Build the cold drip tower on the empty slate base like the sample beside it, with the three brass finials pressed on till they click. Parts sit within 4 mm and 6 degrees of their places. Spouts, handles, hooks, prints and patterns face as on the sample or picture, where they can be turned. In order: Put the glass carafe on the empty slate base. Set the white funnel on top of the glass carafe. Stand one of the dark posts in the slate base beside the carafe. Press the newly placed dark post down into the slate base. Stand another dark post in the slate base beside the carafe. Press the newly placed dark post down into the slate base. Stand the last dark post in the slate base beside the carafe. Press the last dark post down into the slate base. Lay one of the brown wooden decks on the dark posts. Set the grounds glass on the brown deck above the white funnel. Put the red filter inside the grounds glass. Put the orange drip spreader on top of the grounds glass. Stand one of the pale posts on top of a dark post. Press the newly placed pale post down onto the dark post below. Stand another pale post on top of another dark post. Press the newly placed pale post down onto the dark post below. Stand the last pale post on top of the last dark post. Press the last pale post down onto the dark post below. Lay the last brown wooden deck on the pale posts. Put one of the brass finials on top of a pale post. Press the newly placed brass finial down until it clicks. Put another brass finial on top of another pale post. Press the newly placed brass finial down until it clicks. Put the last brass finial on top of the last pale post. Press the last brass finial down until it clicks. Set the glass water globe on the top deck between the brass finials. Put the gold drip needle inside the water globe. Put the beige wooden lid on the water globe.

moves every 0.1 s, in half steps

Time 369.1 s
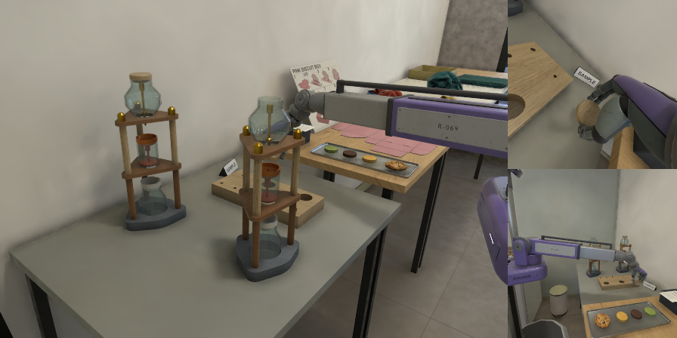C523 R525624564500600501414499551049t515513622i524576623m506578623r492528565l483531556e566572532

R497412418500496500500
R495412417
R495412417499496499500
R494414415497496500500
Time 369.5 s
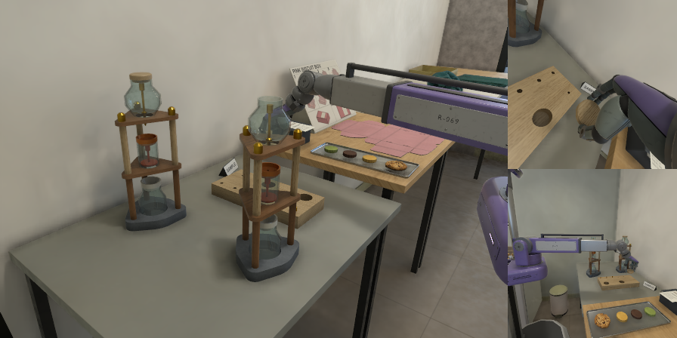C523 R524607547500600501413500549049t515513622i524576623m506578623r492528565l483531556e566557517

R492414414499496501500
R494416413500496500500
R492418414500496500500
R492418414497494500500
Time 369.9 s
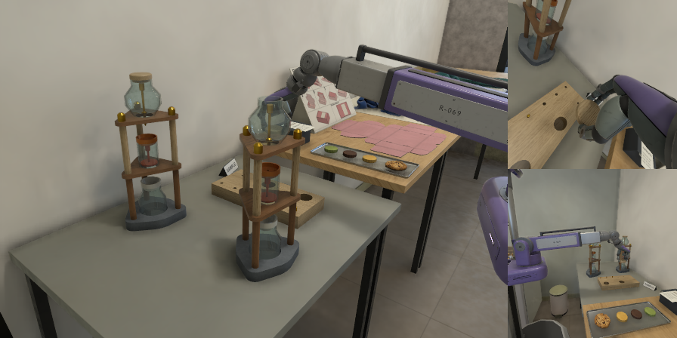C523 R522590530500600501412499547049t515513622i524576623m506578623r492528565l483531556e566544502

R492418411497494500500
R492418411
R491420410500496500500
R491422410500494500500
